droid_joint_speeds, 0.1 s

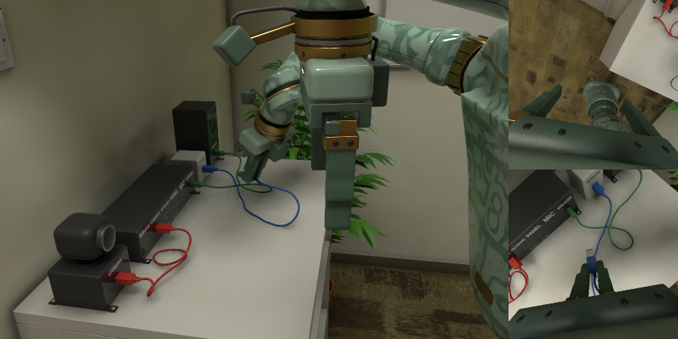R joints 121 48 -114 119 -142 102 -98, 527 -269 886, 33 -29 -90, -65 -76 1, 15. L joints 147 45 -104 111 163 -118 103, 434 199 1089, 0 0 -100, 0 -100 0, 110. Torso joints 216. Base. Camera 488 591 1280, 4 -91 -41, -100 -2 -4

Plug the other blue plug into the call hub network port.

[-0.27, -0.36, 0.14, -0.52, 0.10, -0.72, -0.63, 1.00, 0.00, 0.00, 0.00, 0.00, 0.00, 0.00, 0.00, 0.00, 0.000, 0.000, 0.000, 0.00]
